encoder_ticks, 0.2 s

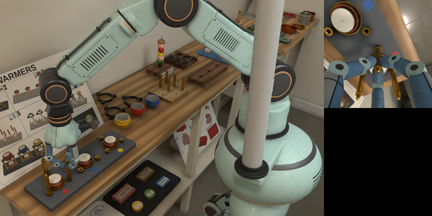R joints -52 44 81 -7 51 -63, 349 464 87, -1 0 -100, -49 87 0, 7, tips 0 -11 146, 10 6 146, -10 6 146. Torso joints 284. Base. Camera -229 873 737, 45 -70 -55, -81 -58 6
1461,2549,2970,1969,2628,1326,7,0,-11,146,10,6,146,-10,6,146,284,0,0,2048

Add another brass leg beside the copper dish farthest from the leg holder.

1461,2554,2969,1969,2624,1326,0,0,-3,142,-2,-1,139,2,0,139,284,0,0,2048
